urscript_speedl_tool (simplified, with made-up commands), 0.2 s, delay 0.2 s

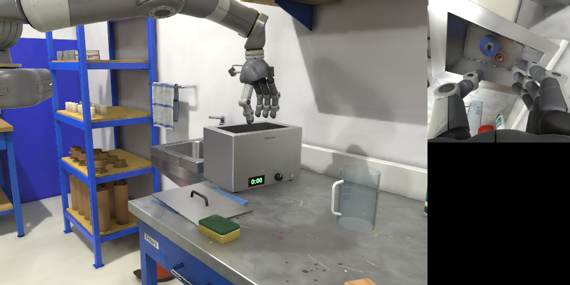R 145 161 1164, 9 99 7, 66 -11 75, 65, tips 0 -45 176, 30 43 178, 0 43 179, -30 43 178. Camera 1179, 0 22 98, 100 0 0

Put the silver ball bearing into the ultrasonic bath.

speedl(in_tool([0.043, -0.161, -0.023, 0.00, 0.00, 0.00]), a=5)
rq_move(112)
set_thumb([0.000, 0.000, 0.000])
set_index([0.000, 0.000, 0.000])
set_middle([0.000, 0.000, 0.000])
set_ring([0.000, 0.000, 0.000])
